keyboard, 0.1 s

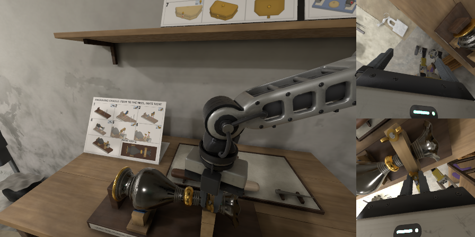R 72 299 223, -1 100 1, 90 1 -43, 16. L -358 155 185, 0 100 0, 98 0 19, 110. Base. Camera 463, 0 39 92, 100 0 0

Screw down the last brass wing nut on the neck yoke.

R> e6 x16
